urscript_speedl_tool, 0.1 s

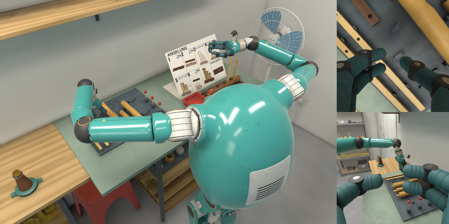R 193 568 1082, -94 -1 -34, -34 -1 94, 23, tips 0 -21 130, 12 20 130, -12 20 130. L -392 861 958, -3 97 25, 100 6 -8, 18, tips 0 18 146, 12 -17 147, -12 -17 147. Base. Camera 961, -1 66 75, 100 2 0

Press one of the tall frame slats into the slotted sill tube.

speedl(in_tool([0.000, 0.000, 0.000, 0.00, 0.00, 0.00]), a=5) # right
rq_move(207) # right
set_thumb([0.000, 0.000, 0.000]) # right
set_index([0.000, 0.000, 0.000]) # right
set_middle([0.000, 0.000, 0.000]) # right
speedl(in_tool([-0.021, -0.045, 0.022, 0.00, -0.32, -0.64]), a=5) # left
rq_move(217) # left
set_thumb([0.000, 0.000, 0.000]) # left
set_index([0.000, 0.000, 0.000]) # left
set_middle([0.000, 0.000, 0.000]) # left
set_base([0.000, 0.000, 0.00])
